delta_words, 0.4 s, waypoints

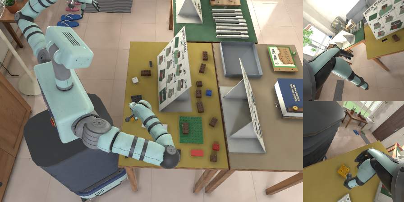R -101 1190 630, -6 99 -9, -36 6 93, 27, tips 13 12 91, 13 66 91, 5 36 62. L -337 892 1103, 0 100 0, -86 0 -51, 81, tips 13 10 103, 18 -89 104, 3 -90 105. Base. Camera 2014, 0 86 52, 100 0 0

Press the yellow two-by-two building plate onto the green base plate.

R down 3 away 1 tipaway 0 close 1t500500500i500500500m500500500 L right 0 B500500500
